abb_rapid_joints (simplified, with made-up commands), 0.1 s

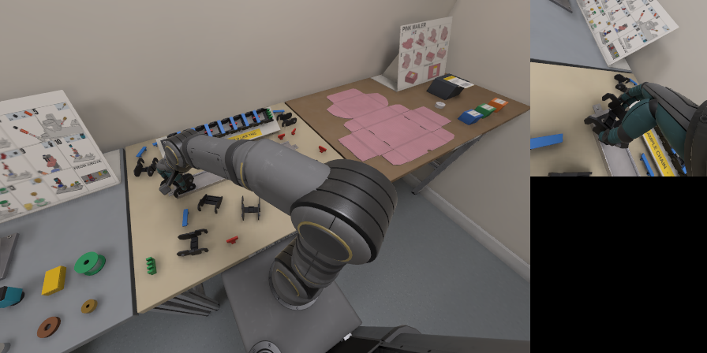R joints -15 -8 11 119 10 29 -11, 422 207 932, 5 4 -100, 86 51 6, 51, tips 13 5 105, 18 69 105, 4 70 105. Torso joints 409. Base. Head -27 52. Camera 6 124 1375, 55 -29 -78, -46 -89 0
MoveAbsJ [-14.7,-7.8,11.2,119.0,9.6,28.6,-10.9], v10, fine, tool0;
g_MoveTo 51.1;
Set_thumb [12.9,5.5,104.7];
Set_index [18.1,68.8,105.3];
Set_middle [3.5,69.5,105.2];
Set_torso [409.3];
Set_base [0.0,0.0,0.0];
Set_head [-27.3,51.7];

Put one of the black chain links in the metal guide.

MoveAbsJ [-4.9,-7.9,21.0,119.8,-16.0,27.7,27.2], v400, fine, tool0;
g_MoveTo 36.3;
Set_thumb [13.7,21.0,103.7];
Set_index [17.8,58.2,104.4];
Set_middle [3.5,64.0,104.4];
Set_base [0.2,0.0,0.0];
